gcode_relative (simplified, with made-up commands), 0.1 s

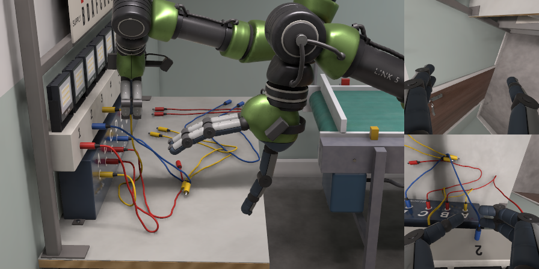R 574 -126 214, 5 6 -100, -18 98 5, 23, tips 0 -21 130, 12 19 130, -12 19 131. L 389 252 260, 71 7 -70, -70 -7 -71, 126, tips 0 75 145, 12 -74 147, -12 -74 147. Base. Camera 367 1064 645, 5 -93 -37, -100 -4 -2

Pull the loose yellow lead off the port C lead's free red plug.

T1 G91 G1 X-13.1 Y-15.0 Z-16.3 A0.0 B-0.5 C4.8 S23.9
T2 G91 G1 X-0.3 Y-0.1 Z0.1
